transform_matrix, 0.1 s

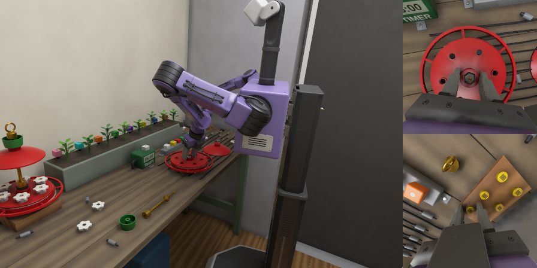R 452 -608 832, 0 0 -100, 57 -82 0, 31. L 365 -12 862, 28 -18 -94, -54 -84 0, 43. Base. Camera -5 1071 1381, 26 -91 -33, -95 -30 5
right matrix: 0.818 0.575 -0.004 0.452 0.575 -0.818 0.001 -0.608 -0.003 -0.003 -1.000 0.832; gripper: 0.031
left matrix: 0.795 -0.536 0.283 0.365 -0.504 -0.844 -0.181 -0.012 0.336 0.001 -0.942 0.862; gripper: 0.043
base: 0.000 0.000 0.000

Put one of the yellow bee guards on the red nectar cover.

right matrix: 0.823 0.567 0.003 0.453 0.567 -0.823 -0.002 -0.608 0.002 0.003 -1.000 0.832; gripper: 0.001
left matrix: 0.795 -0.536 0.284 0.365 -0.505 -0.844 -0.180 -0.013 0.336 0.000 -0.942 0.861; gripper: 0.057
